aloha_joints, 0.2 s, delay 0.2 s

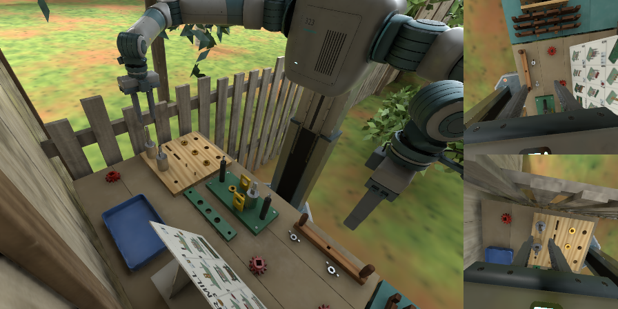R joints 81 58 -92 101 -96 81 -47, 591 -381 212, 0 1 -100, -100 -1 0, 40. L joints 87 72 -88 129 89 -89 -33, 448 368 295, 0 -1 -100, 100 0 0, 70. Torso joints 875. Base. Camera 869 351 683, -55 -51 -66, -73 68 9
[1.515, 1.250, -1.538, 2.255, 1.546, -1.561, -0.569, 0.55, 1.417, 1.014, -1.607, 1.755, -1.682, 1.413, -0.827, 0.31, 0.875, 0.000, 0.000, 0.000]

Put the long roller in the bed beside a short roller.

[1.515, 1.249, -1.538, 2.256, 1.546, -1.562, -0.568, 0.55, 1.398, 1.018, -1.611, 1.717, -1.692, 1.397, -0.859, 0.31, 0.875, 0.000, 0.000, 0.000]
